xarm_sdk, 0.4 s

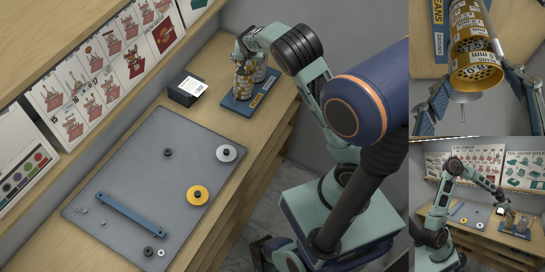R 650 11 218, 50 -27 -82, 48 87 0, 78. Base. Camera -323 571 1252, 55 -22 -81, -37 -93 0
arm.set_servo_cartesian([649.7, 10.7, 217.6, 179.9, 34.5, 151.0])
arm.set_gripper_position(479)
base.move(0.0, 0.0, 0.0)

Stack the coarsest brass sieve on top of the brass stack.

arm.set_servo_cartesian([651.3, 13.8, 196.1, 179.8, 35.2, 150.9])
arm.set_gripper_position(444)
base.move(-0.1, -0.1, 0.0)
